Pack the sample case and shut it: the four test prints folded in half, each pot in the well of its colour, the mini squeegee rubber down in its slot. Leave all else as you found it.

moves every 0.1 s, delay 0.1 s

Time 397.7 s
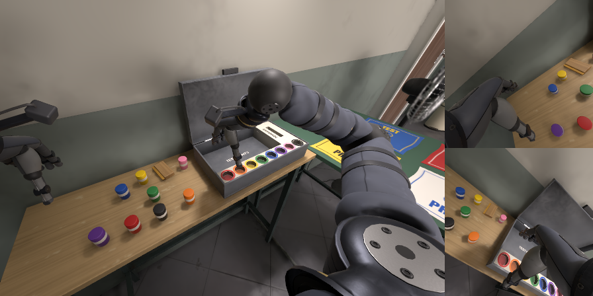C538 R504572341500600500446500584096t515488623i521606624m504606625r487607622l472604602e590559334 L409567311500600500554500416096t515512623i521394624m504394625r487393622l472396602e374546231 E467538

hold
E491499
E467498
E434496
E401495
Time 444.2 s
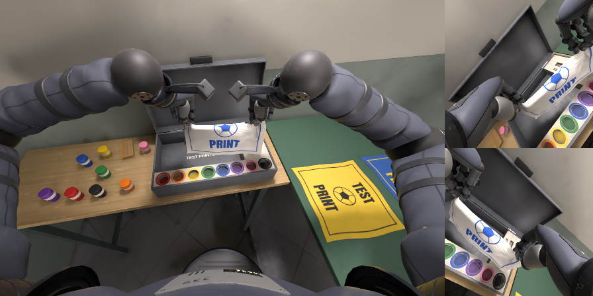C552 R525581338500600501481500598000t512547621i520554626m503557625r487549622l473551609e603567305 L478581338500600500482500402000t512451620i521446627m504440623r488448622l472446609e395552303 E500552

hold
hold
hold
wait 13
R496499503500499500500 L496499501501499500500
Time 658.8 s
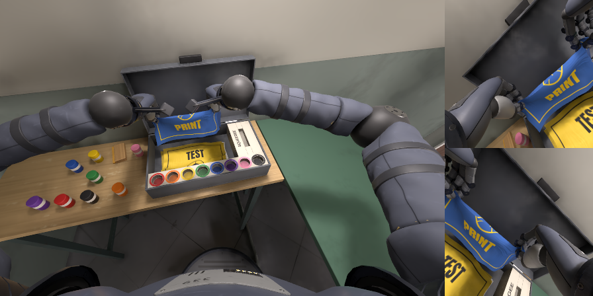C552 R494594366495597525463475590000t514551620i525559627m504571625r487559622l472561609e585564314 L446594355494597525506525403000t517454623i521439625m502448626r487449622l473447609e377561283 E500552

R499520503 L499520504
R500519501 L500518502
R500515500 L500515500
R500512500 L500512499
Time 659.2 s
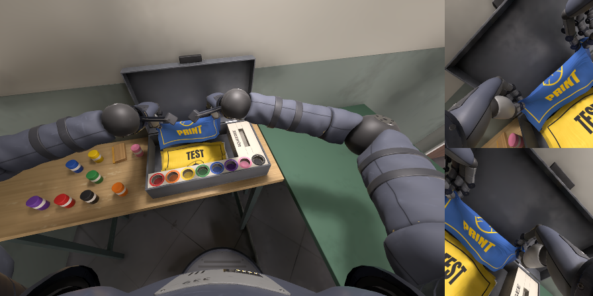C552 R494604368494597525463474589000t514551620i525559627m504571625r487559622l472561609e585570313 L446604357494597525506525403000t517454623i521439625m502448626r487449622l473447609e378566282 E500552

R500508500 L500509500
R500505500 L500506500
R500503500
hold
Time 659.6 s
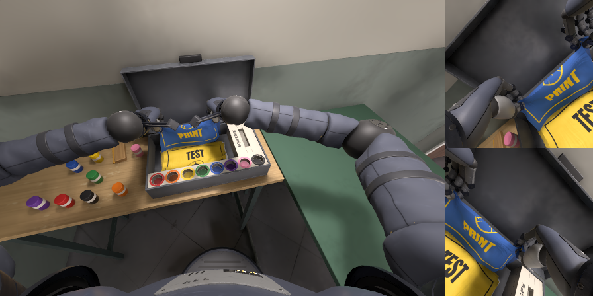C552 R494607368494597525464474589000t514551620i525559627m504571625r487559622l472561609e585571313 L446607357494597525506525403000t517454623i521439625m502448626r487449622l473447609e378567282 E500552

hold
hold
L500500500
hold
R501502499 L500502499
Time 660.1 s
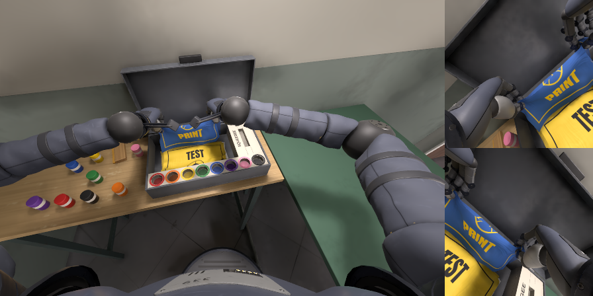C552 R494607368494597525464474589000t514551620i525559627m504571625r487559622l472561609e585571313 L446607357494597525506525403000t517454623i521439625m502448626r487449622l473447609e378567282 E500552

R501504497499500500500 L501504497e499498500
R501507495e500500500 L501507495499500500500
R501508494499500500500 L501508494
R502509492498500499500 L502510492498500499500
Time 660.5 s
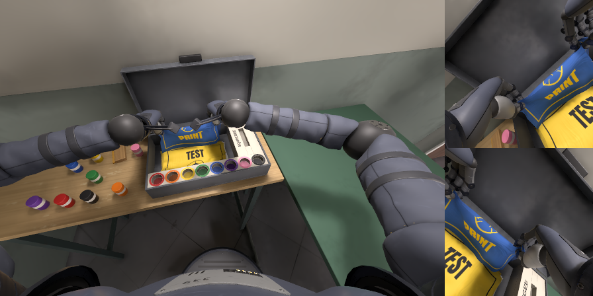C552 R494610366494597524464475590000t514551620i525559627m504571625r487559622l472561609e585572313 L446610355494597524506524403000t517454623i521439625m502448626r487449622l473447609e378567282 E500552

R503511489496500499500 L502511490496500499500
R503510488496500499500 L502510489496500499500
R503510488496500499500 L503510488496500499500
R503510488495500499500 L503510487495500499500
